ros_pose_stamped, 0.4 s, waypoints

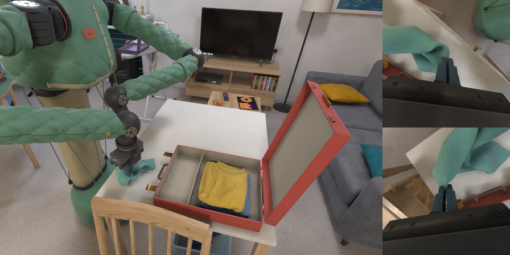R 492 -447 96, -10 0 -100, 27 96 -2, 4. L 409 -307 96, 8 -7 -99, -40 91 -10, 3. Base. Camera 815 -924 668, -17 81 -57, 97 23 3
right_pose: {position: {x: 0.4915, y: -0.4466, z: 0.0959}, orientation: {x: -0.134, y: -0.990, z: 0.004, w: 0.048}}
right_gripper: {position: 0.0045}
left_pose: {position: {x: 0.4090, y: -0.3074, z: 0.0960}, orientation: {x: -0.208, y: 0.977, z: -0.044, w: 0.029}}
left_gripper: {position: 0.0028}
base: {forward: 0.0000, left: 0.0000, turn_left: 0.000}

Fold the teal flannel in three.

right_pose: {position: {x: 0.4889, y: -0.4432, z: 0.1442}, orientation: {x: -0.273, y: -0.961, z: 0.010, w: 0.035}}
left_pose: {position: {x: 0.4230, y: -0.2847, z: 0.1441}, orientation: {x: -0.329, y: 0.943, z: -0.038, w: 0.010}}
left_gripper: {position: 0.0036}
